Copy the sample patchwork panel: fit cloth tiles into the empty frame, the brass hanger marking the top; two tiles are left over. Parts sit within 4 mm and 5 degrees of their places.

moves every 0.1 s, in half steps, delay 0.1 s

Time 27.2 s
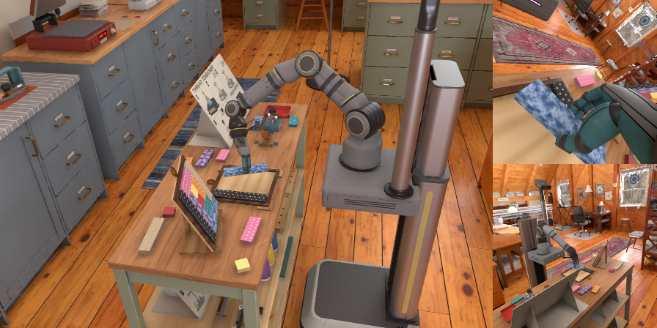C533 R487729600500600496519496402035t512514604i518561605m503562605e545641623

R528504501499452499500
R528504501500452500500
R528506501500452500500
R528506501499452499500
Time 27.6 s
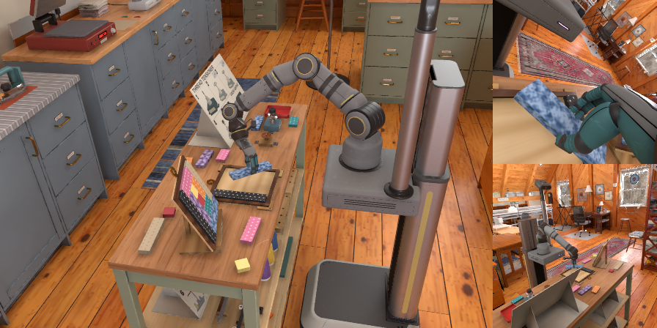C533 R492729600502600496546495411035t512514604i518561605m503562605e543642622

R528508501499452499500
R527510500499452499500
R527512500500452500500
R525512501500452500500
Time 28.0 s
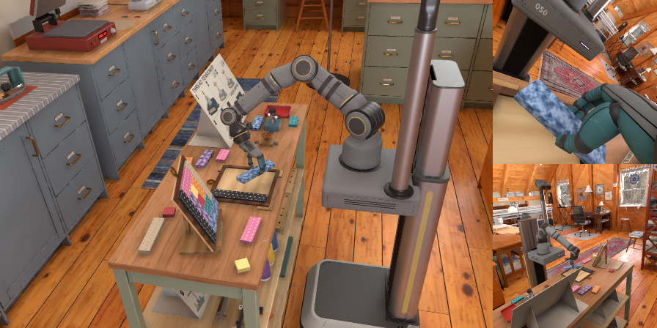C533 R497731600503600496569494428035t512514604i518561605m503562605e541644621

R524514500501452499500
R524514500500452497500
R523518501500452497500
R520518501499456499500
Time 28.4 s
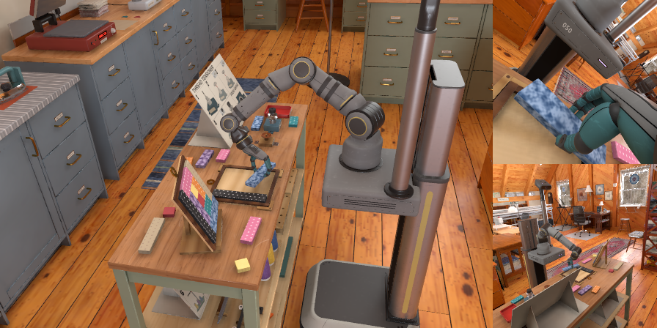C533 R501734600505600497587494450035t512514604i518561605m503562605e539644618

R517516501500460500500
R514514501500466500500
R511510500500472500500
R508508500500482500500
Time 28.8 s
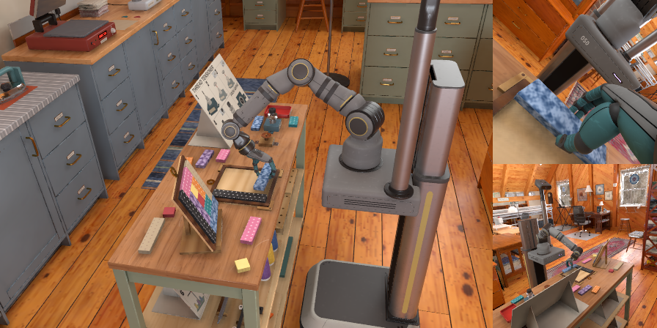C533 R504736600506600498596494472035t512514604i518561605m503562605e537645617

hold
hold
hold
R500502503501500499500
R500504503
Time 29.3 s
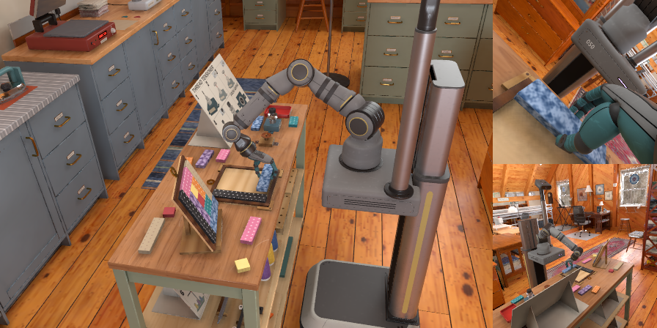C533 R505737600506600498597494477035t512514604i518561605m503562605e537645616

R500506503500500497500
R499508501
R500512500
R500518500
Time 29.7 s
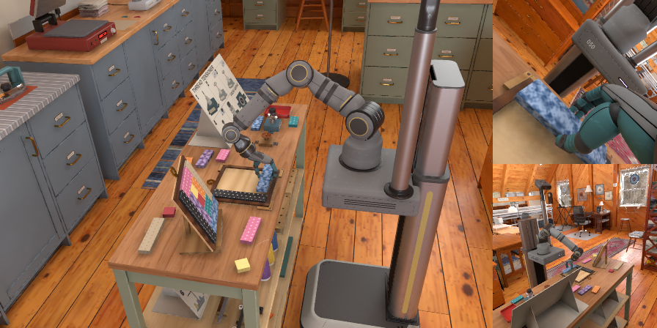C533 R505738600507600499597493477035t512514604i518561605m503562605e536646616

R501520501
R501520501
R503514500
R506510500
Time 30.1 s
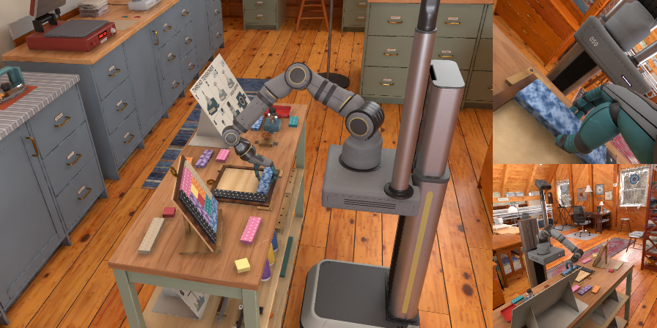C533 R505742600508600499597492477035t512514604i518561605m503562605e535648616

hold
hold
hold
Rt501511499i500493499m500496499
Rt500504500i500498500m500499500
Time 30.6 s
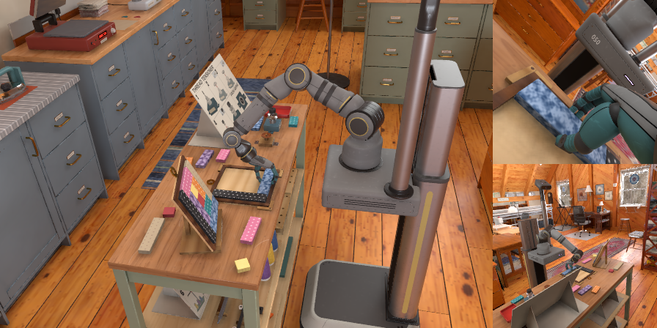C533 R505743600507600499597492477036t512513604i518561605m503562606e535649616

Rt500499500i500501500m500501500
Rt500499500i500501500
R500498500t500498500i500502500m500502500
Rt500498500i500502500m500503500
R500496500t500495500i500507500m500507500
R500494500t500490500i500512500m500512500
R500484503500502500500t500490500i500512500m500512500
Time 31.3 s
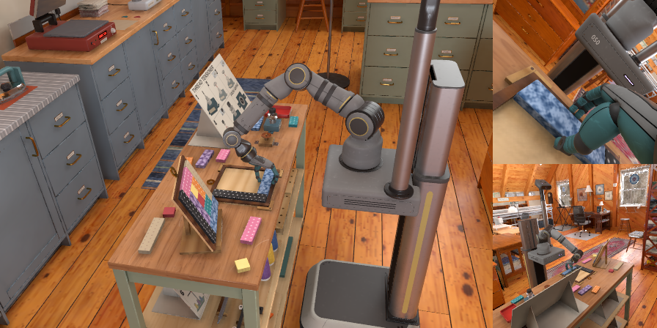C533 R505743600507600499597492477043t512510604i518565605m503566606e535649616

R499472501500506500500t500494500i500508500
R499464499500518500500
R497462497500530500500
R493462493500540500500
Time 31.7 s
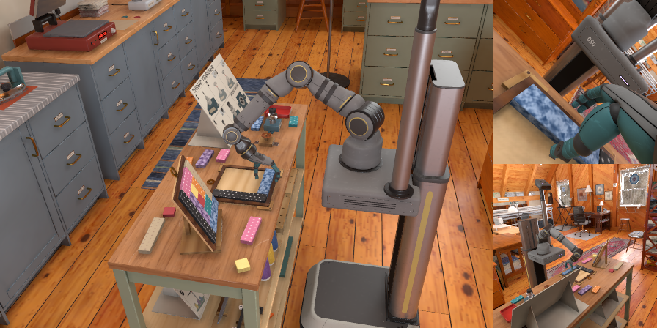C533 R505738600507600498596493472064t512501605i518577606m503578606e537645617

R489464488501544501500
R482468481501548501500
R478474477500548500500
R476482474499550501500
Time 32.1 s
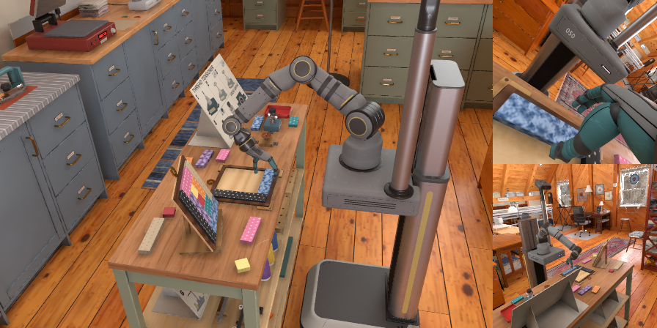C533 R503733598506600498587494451064t512501604i518577606m503578606e539643618

R474490469499548501500
R474494469500548503500
R473496468501548501500
R471498469500550500500
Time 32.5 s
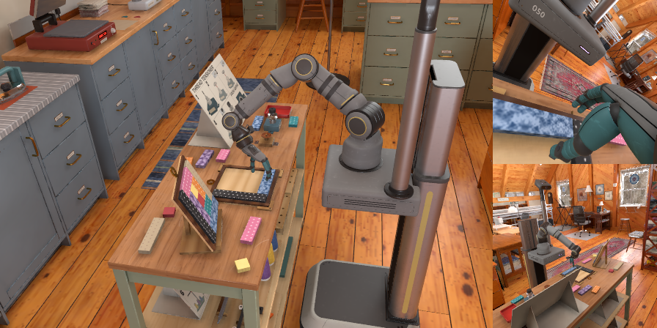C533 R499731593505600496569494428064t512501604i518577606m503578606e541642618

R473500468500550500500
R473500468499550501500
R472500466500548503500
R472498466501548501500
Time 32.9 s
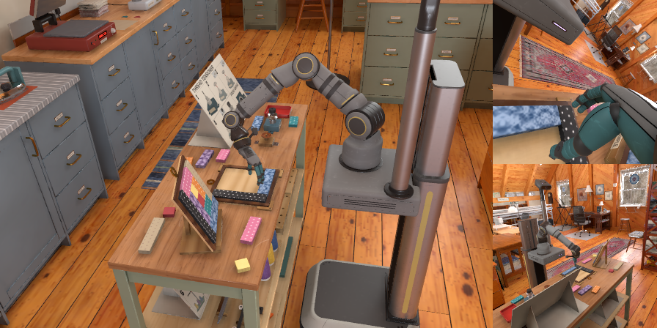C533 R494731588503600496546495411064t512501604i518577606m503578606e542641619

R474498466501548501500
R476498465500550500500
R479500465500550500500
R480500464500548500500
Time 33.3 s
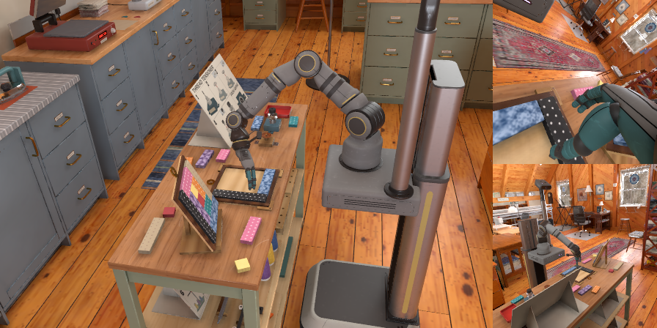C533 R490731582501600496519496402064t512501605i518577606m503578606e543638618

R482500463501548501500
R485498460501548501500
R486498458501550501500
R489498459501550501500
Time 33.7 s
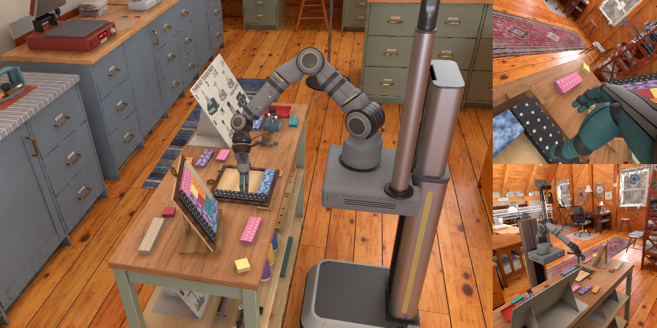C533 R486731575500600496490496401064t512501605i518577606m503578606e545635616

R492500459500548500500
R494500459500548500500
R496500457500548500500
R499498457501548501500
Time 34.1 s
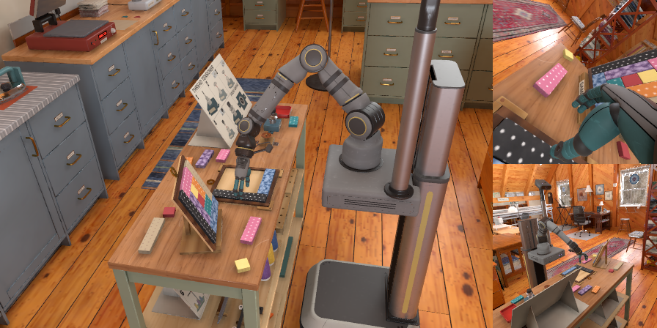C533 R484731568499600497462497408064t512501605i518577606m503578606e546632613

R502498458501548501500
R503498459501548501500
R504500458500548500500
R506500459500550500500
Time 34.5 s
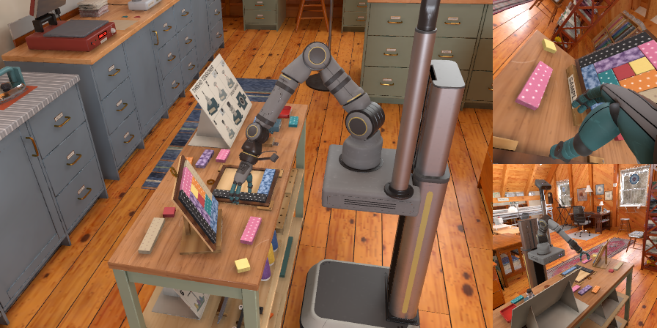C533 R484731560498600498437498422064t512501605i518577606m503578606e548629609

R509500456500550500500
R510498458501548499500
R512498457501548499500e494492462
R511498459501548499500e491496464
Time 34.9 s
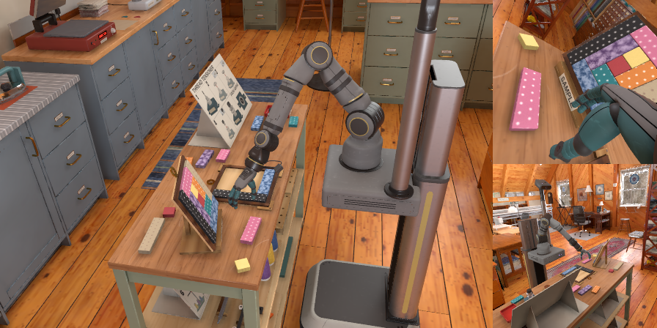C533 R485731553498600499417498444064t512501605i518577606m503578606e548627604

R511500459500548500500e487502466
R511502459500548500500e486504461
R511504459500548500500e480508458
R511506459501548499500e476514459
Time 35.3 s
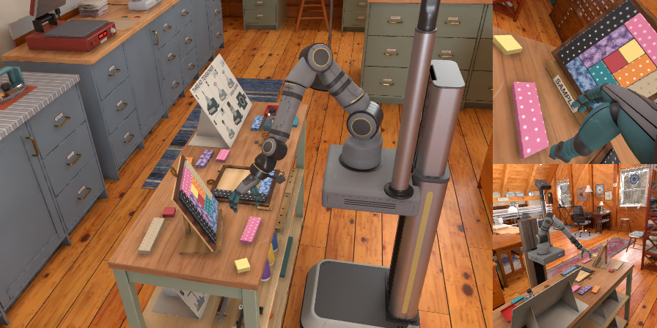C533 R487731546499600499405499469064t512501605i518577606m503578606e546626598

R511510462501550499500
R510516464501550499500
R510524469500548500500
R507528478500544500500
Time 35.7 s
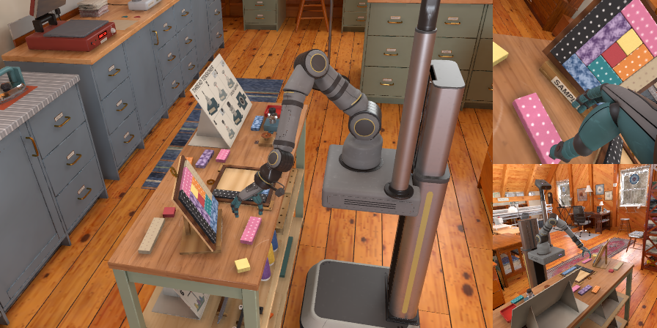C533 R489732539499600500400499498064t512501605i518577606m503578606e541629591

R503528486500538500500
R502524493500530500500
R501518499500522500500
R501510501500514500500
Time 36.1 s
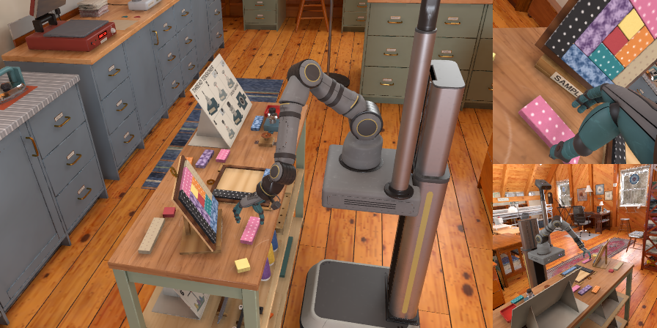C533 R490737536500600500402500522064t512501605i518577606m503578606e536635585

hold
hold
hold
R499512501t501503500i500498500m500498500
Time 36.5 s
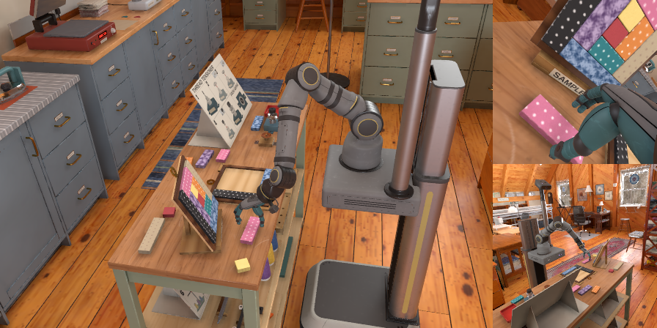C533 R490739536500600500404500528064t512501605i518577606m503578606e535636583

R499526501t501505500i500496500m500496500
R499534501m500496500
R499530501t500505500i500496500m500495500
R500520503t500505500i500496500m500495500
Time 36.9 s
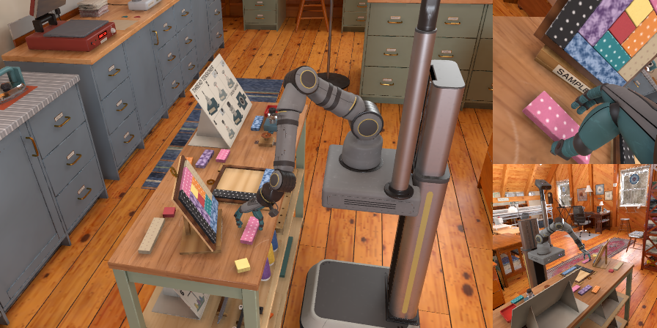C533 R490743536500600501404500528056t513505604i518574606m503574606e533639583

R500512503i500496500m500495500
Rt500504500i500496500m500495500
Rt500504500i500496500m500495500
Rt500504500i500496500m500494500
